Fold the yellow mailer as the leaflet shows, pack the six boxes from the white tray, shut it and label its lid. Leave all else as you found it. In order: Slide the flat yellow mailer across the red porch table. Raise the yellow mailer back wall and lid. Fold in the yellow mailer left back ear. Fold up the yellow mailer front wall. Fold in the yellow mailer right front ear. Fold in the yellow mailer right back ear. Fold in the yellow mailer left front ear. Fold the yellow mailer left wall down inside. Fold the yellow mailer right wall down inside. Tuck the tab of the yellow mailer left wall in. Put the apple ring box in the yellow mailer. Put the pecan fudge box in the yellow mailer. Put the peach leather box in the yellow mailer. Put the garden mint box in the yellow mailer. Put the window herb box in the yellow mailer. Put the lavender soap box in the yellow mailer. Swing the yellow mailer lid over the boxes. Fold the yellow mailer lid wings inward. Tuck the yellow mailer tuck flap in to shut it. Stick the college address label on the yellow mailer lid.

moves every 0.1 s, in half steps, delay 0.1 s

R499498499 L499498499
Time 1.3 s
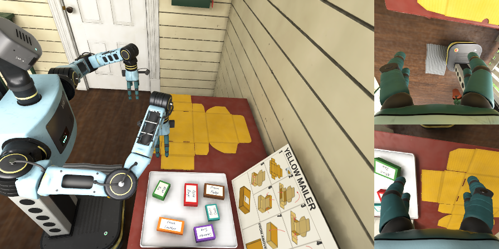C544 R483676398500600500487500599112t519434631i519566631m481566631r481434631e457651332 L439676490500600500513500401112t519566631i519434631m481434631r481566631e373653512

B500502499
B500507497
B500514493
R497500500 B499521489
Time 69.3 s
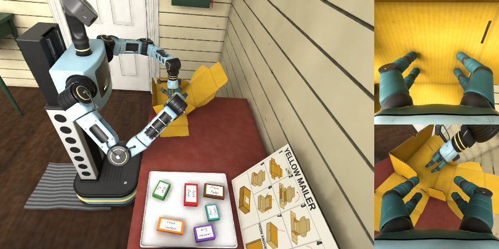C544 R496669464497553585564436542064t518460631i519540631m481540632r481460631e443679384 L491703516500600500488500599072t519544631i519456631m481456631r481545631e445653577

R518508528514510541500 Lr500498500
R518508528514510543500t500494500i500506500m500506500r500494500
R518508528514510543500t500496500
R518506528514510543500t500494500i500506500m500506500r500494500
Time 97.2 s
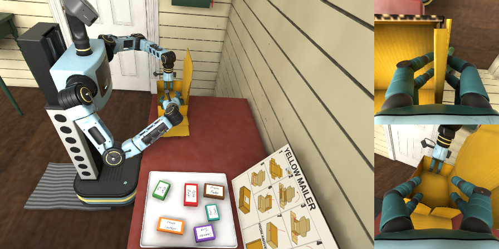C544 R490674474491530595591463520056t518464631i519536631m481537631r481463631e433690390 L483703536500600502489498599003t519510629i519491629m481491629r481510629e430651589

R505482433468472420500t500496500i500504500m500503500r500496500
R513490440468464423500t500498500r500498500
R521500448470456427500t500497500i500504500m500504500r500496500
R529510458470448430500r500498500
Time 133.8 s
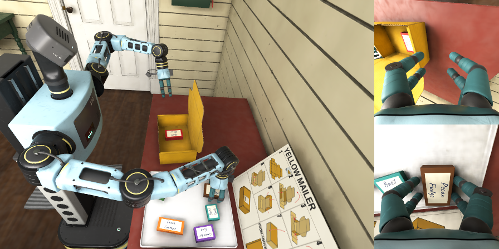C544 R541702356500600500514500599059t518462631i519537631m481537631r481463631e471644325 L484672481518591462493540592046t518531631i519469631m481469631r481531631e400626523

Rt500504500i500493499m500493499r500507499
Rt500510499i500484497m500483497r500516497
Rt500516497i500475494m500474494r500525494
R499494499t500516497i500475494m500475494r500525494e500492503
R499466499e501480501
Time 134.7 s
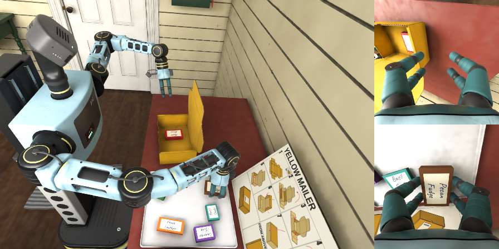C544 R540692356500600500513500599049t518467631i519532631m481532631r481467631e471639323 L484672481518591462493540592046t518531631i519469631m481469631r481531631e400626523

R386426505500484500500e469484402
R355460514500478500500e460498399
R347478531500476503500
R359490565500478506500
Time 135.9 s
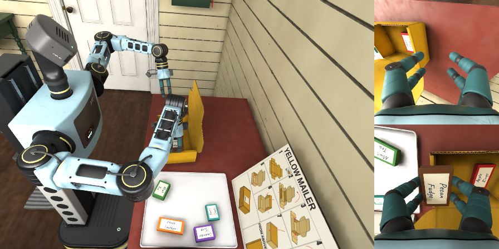C544 R496676399500600499488501599049t518467631i519532631m481532631r481467631e472634328 L484672481518591462493539592046t518531631i519469631m481469631r481531631e400626523

R492500555
hold
hold
hold
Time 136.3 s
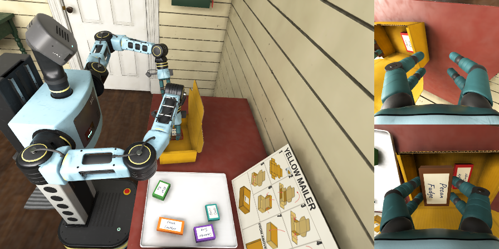C544 R495676413500600499487501599049t518467631i519532631m481532631r481467631e472633341 L484672481518591462493539592046t518531631i519469631m481469631r481531631e400626523

R509536503
R517574505
R521602504
R516608501
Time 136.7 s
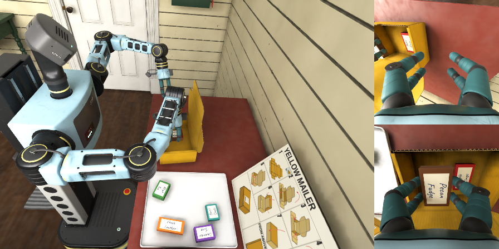C544 R496682414500600500487500599049t518467631i519532631m481532631r481467631e472636341 L484672481518591462493540592046t518531631i519469631m481469631r481531631e400626523

R508598500
R501578499t500512498i500482496m500482496r500519496
R499548499t500504499i500494499m500494499r500506499
R497522497t500499500i500501500m500501500r500499500
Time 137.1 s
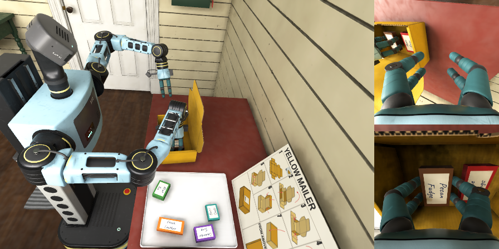C544 R498699414500600500487500599049t518467631i519532631m481533631r481467631e471644343 L484672481518591462493539592046t518531631i519469631m481469631r481531631e400626523

Rt500497500i500503500m500503500r500497500
Rt500497500i500503500m500503500r500497500
hold
Rt500495500i500505500m500505500r500495500
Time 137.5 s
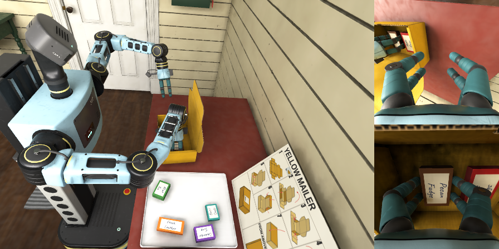C544 R498702414500600500487500599056t518464630i519536631m481536631r481464631e471645342 L484672481518591462493540592046t518531631i519469631m481469631r481531631e400626523

hold
Rm500504500
Ri500502500
R499492499
R494452497e504474498
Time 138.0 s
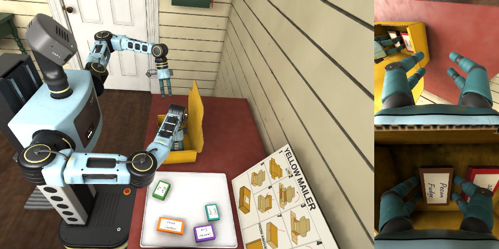C544 R498702414500600500487500599064t518460631i519540631m481540631r481460631e471645342 L484672481518591462493540592046t518531631i519469631m481469631r481531631e400626523

R489406497e507450498
R484374496
R481372485
R485406434
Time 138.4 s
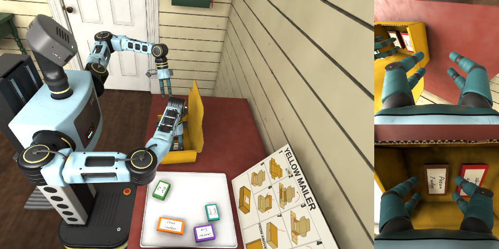C544 R497689414501600500488500599065t518459631i519540631m481540631r481460631e472639341 L484672481518591462493540592046t518531631i519469631m481469631r481531631e400626523

R497448376
R502482332499502501500
R505496315499506501500e466506341
R501502313497514503500e449506344
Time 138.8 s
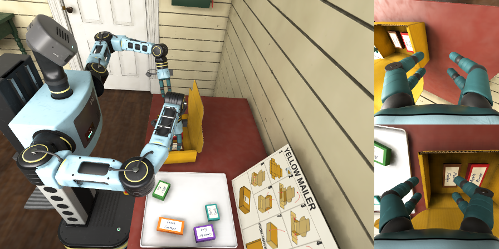C544 R496677401501600501487499599065t518459631i519540631m481541631r481460631e471635325 L484672481518591462493540591046t518531631i519469631m481469631r481531631e400626523

R499504315497518503500e434504352
R498506313497522503500e421508365
R499508312497524503500e407506374 Le501508501
R499510312499526501500e399500385
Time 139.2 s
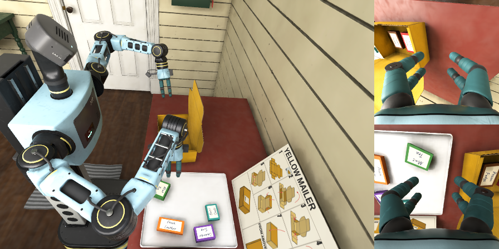C544 R497678366501600501497499600065t518459631i519540631m481541631r481460631e460636299 L484672481518591462493540592046t518531631i519469631m481469631r481531631e400626523

R499514315499526501500 Le501510501
R498530330499522501500
R497548354497518503500
R497544404497512500500
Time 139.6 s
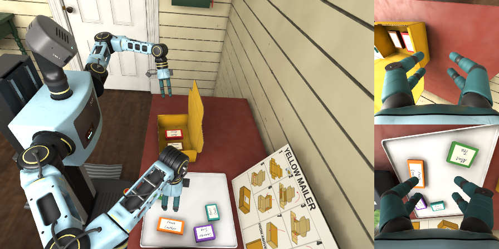C544 R497680334501600501512499599065t518459631i519540631m481541631r481460631e442636280 L484672481518591462493540592046t518531631i519469631m481469631r481531631e400627523

R497526451
hold
hold
hold
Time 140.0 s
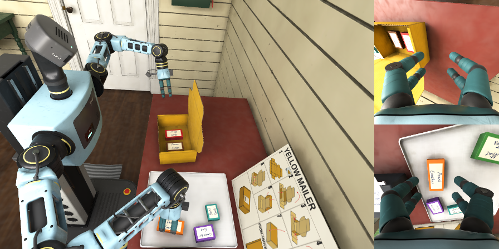C544 R497686322500600501517499599065t518459631i519540631m481541631r481460631e435637276 L484672481518591462493539592046t518531631i519469631m481469631r481531631e401627523

R498538496
R498576490500498500500t500501500i500499500m500499500r500501500
R498590490t500505500i500493500m500493500r500507500
R498578493500498500500i500495500m500495500r500505500
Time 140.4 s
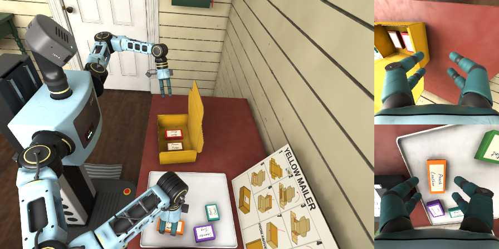C544 R497691321500600500517500599065t518459631i519540631m481540631r481460631e435639276 L484672481518591462493539592046t518531631i519469631m481469631r481531631e401627523

R499548499t500504500i500494500m500494500r500506500
Rt500510499i500486498m500486498r500514498
R497506500t500501500i500500501m500499500r500500501
Rt500500501i500500501m500500501r500500501
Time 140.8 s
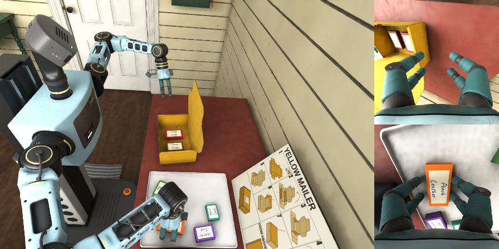C544 R497702321500600500516500599050t518466630i519532631m481533631r481468631e435642276 L484672481518591462493539592046t518531631i519469631m481469631r481531631e401627523

Rt500499501i500503501m500503501
Rt500504500i500497500m500497500r500503500
Ri500492499m500493499r500507499
Rt500503500i500497500m500497500r500503500
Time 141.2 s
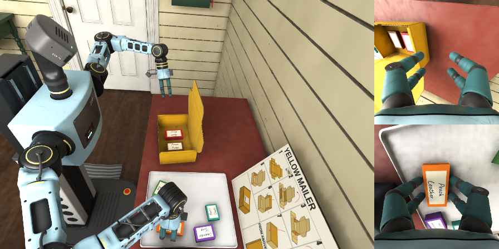C544 R497702321500600500516500599048t518468631i519532631m481532631r481468631e435642276 L484672481518591462493539592046t518531631i519469631m481469631r481531631e401627523

Rt500504500i500493499m500493499r500507499
Rt500509498i500487497m500487497r500514497
Rt500514496i500478493m500478493r500522493
R497494500t500516496i500476492m500476493r500525492
R497464500t500515496m500476492
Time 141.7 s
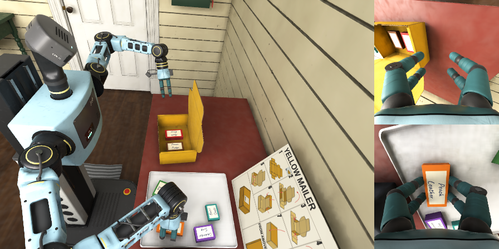C544 R497702321500600500516500599039t518472630i519528631m481528631r481472631e435642276 L484672481518591462493539592046t518531631i519469631m481469631r481531631e401627523

R499428501i500476492
R499390513500498500500
R500372535500496500500
R498396581500490500500
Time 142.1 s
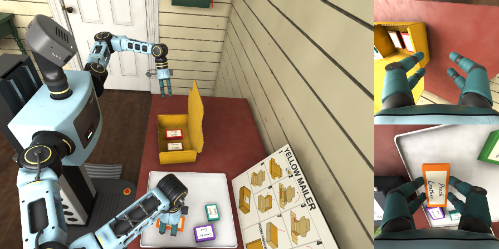C544 R497689322501600500515500599039t518472630i519527631m481528631r481473631e435639276 L484672481518591462493539592046t518531631i519469631m481469631r481531631e401627523

R496434626499484501500e581482552
R497468657499480501500
R496484667500478500500
R496490670501478501500
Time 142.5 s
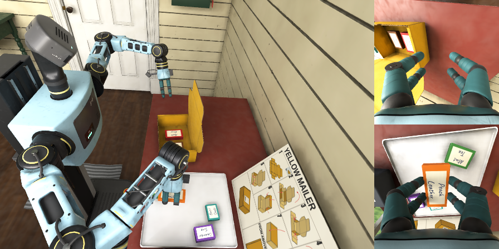C544 R497678343500600499506501600039t518472630i519527631m481528631r481473631e447636284 L484672481518591462493539592046t518531631i519469631m481469631r481531631e401627523

R495492671503478500500
R495494671503480500500
R492494671501482499500e570490635
R492496671501486499500e556488639
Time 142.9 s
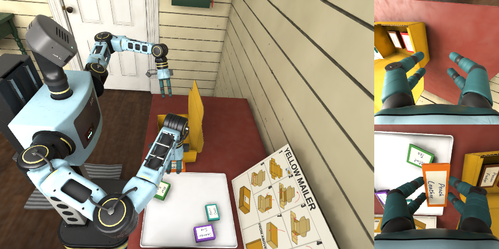C544 R497676373499600499493501600039t518472630i519527631m481528631r481473631e463636303 L484672481518591462493539592046t518531631i519469631m481469631r481531631e401627523

R489496671501488499500e541488646
R488498670e527490652
R486498660e513490650
R487500612e501492600
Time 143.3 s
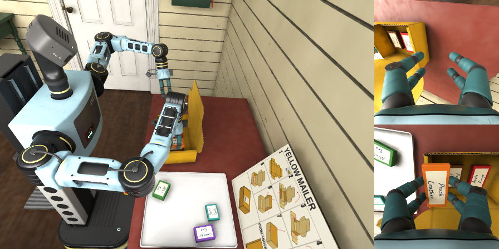C544 R496676403499600499487501599039t518472630i519527631m481528631r481473631e472634328 L484672481518591462493539592046t518531631i519469631m481469631r481531631e401627523

R492500558
hold
hold
hold
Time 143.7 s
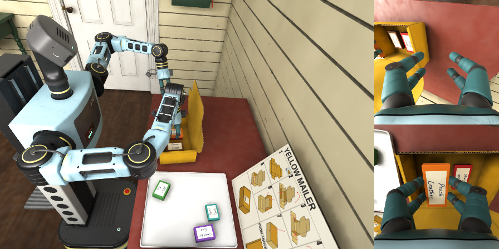C544 R494676414500600499487501599039t518472630i519527631m481528631r481473631e472633342 L484672481518591462493539592046t518531631i519469631m481469631r481531631e401627523

R499498499
R499498499501500499500
R504514498
R516544498
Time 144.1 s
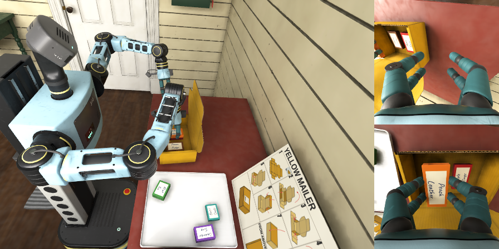C544 R495676414500600500487500599039t518472630i519527631m481528631r481473631e472633341 L484672481518591462493540592046t518531631i519469631m481469631r481531631e401627523

R521572498
R518588498
R510584498
R504570498
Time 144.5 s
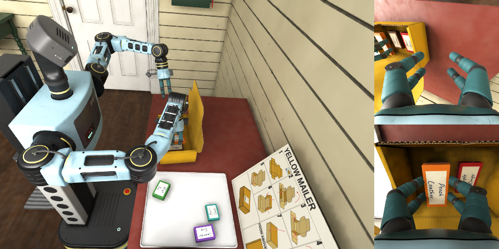C544 R498689414500600500487500599039t518472630i519527631m481528631r481473631e472638342 L484672481518591462493539592046t518531631i519469631m481469631r481531631e401627523

R499550499t500507498i500488497m500488497r500512497
Rt500499500i500501500m500501500r500499500
Rt500498500i500502500m500502500r500498500
Rt500497500i500503500m500503500r500497500
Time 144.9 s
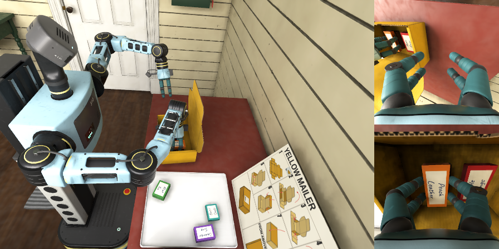C544 R498697414500600500487500599042t518471630i519529631m481529631r481471631e472643342 L484672481518591462493539592046t518531631i519469631m481469631r481531631e401627523

Ri500502500
hold
Rt500496500i500506500m500505500r500495500
Rr500495500
Rt500496501
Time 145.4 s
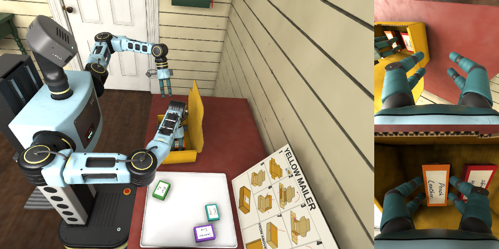C544 R498697414500600500487500599048t518468630i519532631m481532631r481468631e472643342 L484672481518591462493540592046t518531631i519469631m481469631r481531631e401627523

hold
hold
Rr500499500
R497480497
R493444496
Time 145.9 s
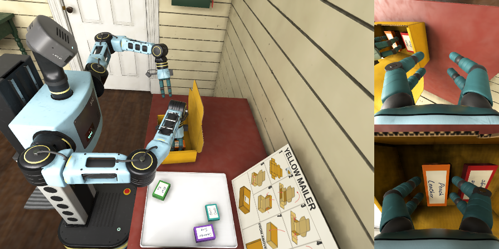C544 R498697414500600500487500599056t518464631i519536631m481536631r481464631e472643342 L484672481518591462493540592046t518531631i519469631m481469631r481531631e401627523

R487410496
R482394496e503450500
R482410464t500499500i500502500m500502500r500498500e503458470
R492442404e499476414
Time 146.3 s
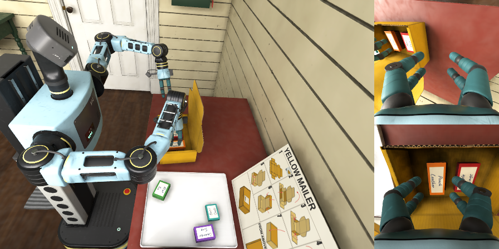C544 R497684414501600500487500599056t518464631i519536631m481536631r481464631e472637341 L484672481518591462493540592046t518531631i519469631m481469631r481531631e401627523

R495474352499486501500t500498500i500502500m500503500r500497500e491494364
R492492325499462501500t500498500
R483502332499436501500i500501500
R475506355499414501500
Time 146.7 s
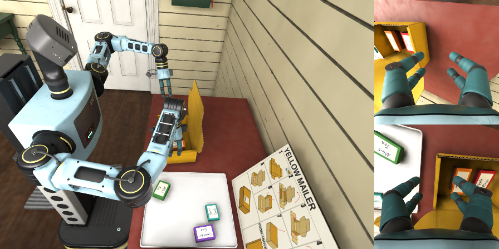C544 R495677389501600501474499597060t518462631i519538631m481538631r481462631e470635321 L484672481518591462493540592046t518531631i519469631m481469631r481531631e401627523

R467508378497400503500
R466508393496392502500
R466524405496394502500
R469546413499402501500
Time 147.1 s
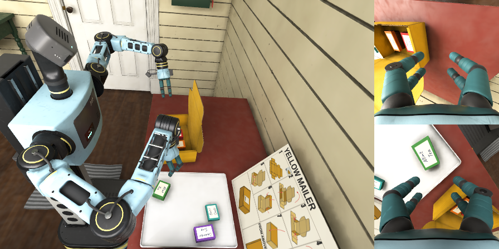C544 R490679369501600501425500566061t518461631i519538631m481539631r481461631e462637300 L484672481518591462493540592046t518531631i519469631m481469631r481531631e400627523

R474550434499426501500e455514446
R485534461499456501500
hold
hold
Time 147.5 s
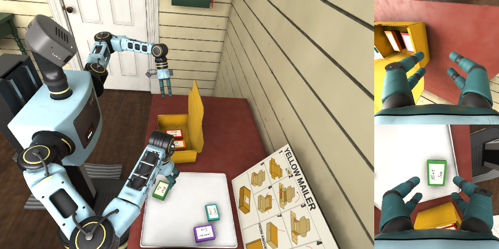C544 R486686358500600501405500531061t518461631i519538631m481539631r481461631e453640290 L484672481518591462493539592046t518531631i519469631m481469631r481531631e400627523

hold
hold
R498540496500506500500
R498576496500508500500i500499500m500499500r500501500
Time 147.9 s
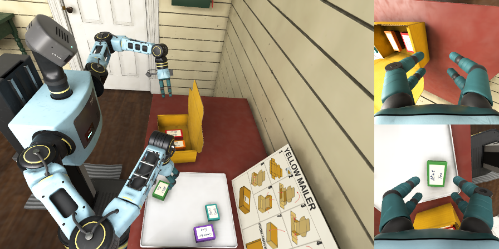C544 R487686358500600500405500530061t518461631i519538631m481539631r481461631e453640290 L484672481518591462493540592046t518531631i519469631m481469631r481531631e401627523

R497590494500508500500t500504500i500493500m500493500r500507500
R498576496t500505500i500496500m500496500r500505500
R497548497t500505500i500492500m500492500r500508500
Rt500504500i500498500m500497500r500503500
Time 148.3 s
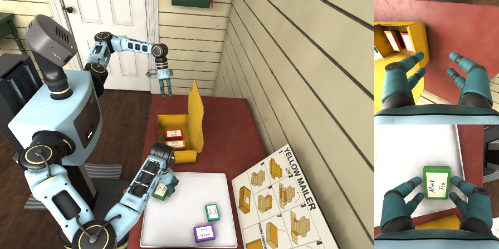C544 R487700358499600500406499534053t518465631i519534631m481534631r481466631e452645290 L484672481518591462493539592046t518531631i519469631m481469631r481531631e401627523

Rt500505499i500492499m500492499r500507499
Rt500509498i500486497m500486497r500514497
Rt500514496i500478494m500478494r500523494
R499500499t500515496i500476493m500476493r500525493
Rt500514497m500477494
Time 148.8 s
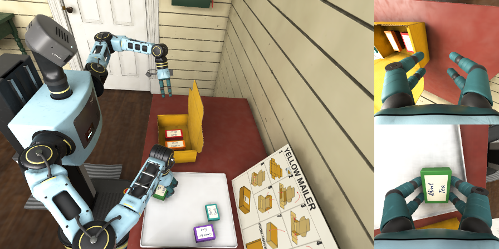C544 R486702358500600500406500534044t518469630i519530631m481530630r481470630e452646289 L484672481518591462493539592046t518531631i519469631m481469631r481531631e401627523

R499494499
R499466499
R499430501500502500500
R502392510500512500500
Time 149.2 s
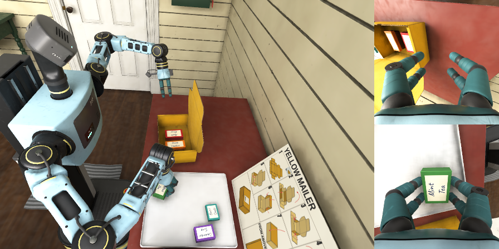C544 R486699358500600500406500534043t518470630i519529631m481530630r481470630e452646289 L484672481518591462493539592046t518531631i519469631m481469631r481531631e401627523

R508374524500528500500e529452525
R516396551500556500500e545454548
R523432574500582500500
R529464591500598500500
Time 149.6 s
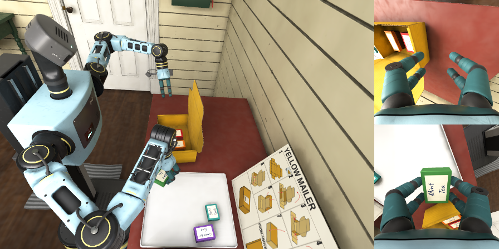C544 R488680363500600500415500553043t518470630i519529631m481530630r481470630e456638293 L484672481518591462493539592046t518531631i519469631m481469631r481531631e401626523

R531482598500604500500
R529488612500602500500
R523492630501596499500
R514494648501570499500e542486636
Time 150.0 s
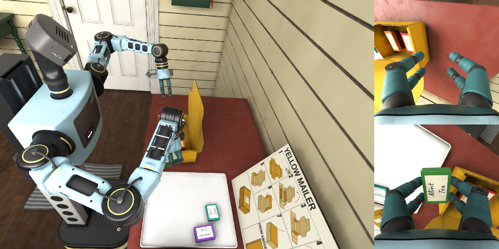C544 R494677381499600499461500592043t518470630i519529631m481530630r481470630e466636309 L484672481518591462493539592046t518531631i519469631m481469631r481531631e401626523

R503496660503544497500e528484645
R495498666503520497500e514486654
R488498667e499488661
R488498667e480486666 L497498497
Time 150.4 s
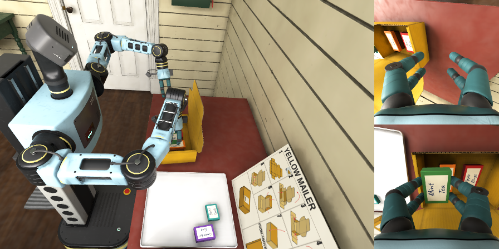C544 R495676409499600499487501599043t518470630i519529631m481530630r481470630e472633334 L484672481518591462493539592046t518531631i519469631m481469631r481531631e400627523

R486498657503500497500e463482661
R489500611e465488613
R492500555
hold
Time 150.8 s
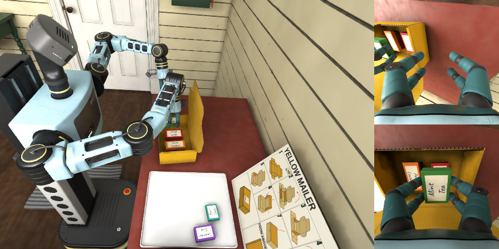C544 R494676434499600499488501599043t518470630i519529631m481530630r481470630e468631361 L484672482518591462493539592046t518531631i519469631m481469631r481531631e401627523

hold
hold
hold
hold
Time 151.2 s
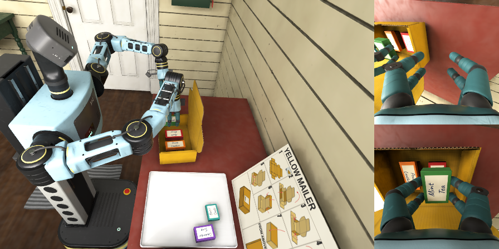C544 R494676434500600500487500599043t518470630i519529631m481530630r481470630e467631363 L484672481518591462493539592046t518531631i519469631m481469631r481531631e401627523

R511528500
R523558502
R523582502
R516588501
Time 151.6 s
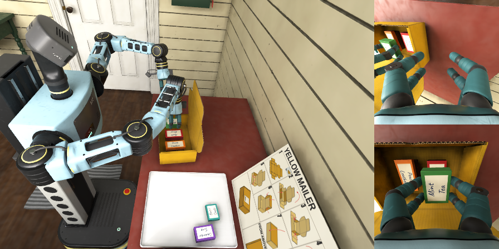C544 R496682435500600500487500599043t518470630i519529631m481530630r481470630e467633364 L484672481518591462493539592046t518531631i519469631m481469631r481531631e401627523

R506578500
R500560497t500510499i500482496m500482496r500518496
R497536497t500503500i500494499m500494499r500506499
Rt500499500i500501500m500501500r500499500
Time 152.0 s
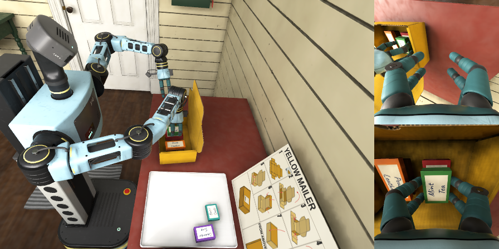C544 R498695435500600500487500599044t518470630i519530631m481530630r481470631e466639365 L484672481518591462493539592046t518531631i519469631m481469631r481531631e401627523

Rt500497500i500503500m500503500r500497500
hold
hold
Rt500496500i500505500m500505500r500495500
Rt500496500i500505500
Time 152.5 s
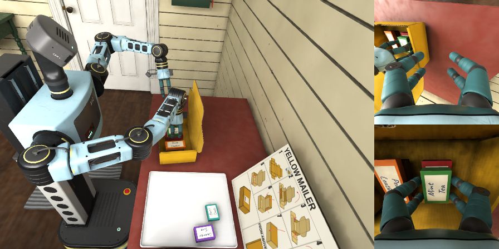C544 R498696435500600500487500599050t518466631i519533631m481533631r481467631e466641365 L484672481518591462493540592046t518531631i519469631m481469631r481531631e401627523

Ri500505500
Rt500498500
R497492497
R494462497
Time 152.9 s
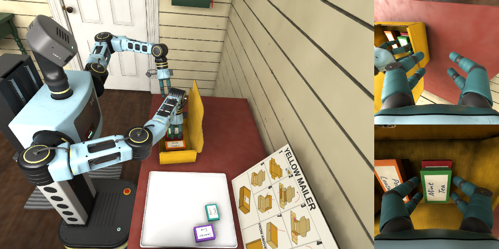C544 R498696435500600500487500599058t518463631i519537631m481537631r481463631e466641365 L484672481518591462493540592046t518531631i519469631m481469631r481531631e401627523

R490428496
R484402496e504452498
R481400485t500499500i500501500m500502500r500499500e507448487
R487428435
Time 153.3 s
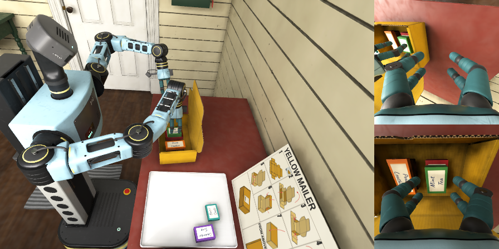C544 R497687435500600500487500599059t518462631i519538631m481537631r481462631e467636364 L484672481518591462493540592046t518531631i519469631m481469631r481531631e401627523

R497462376t500498500i500502500r500498500
R504486333
R508494317499498501500m500502500r500498500
R512498316497492503500e498510336
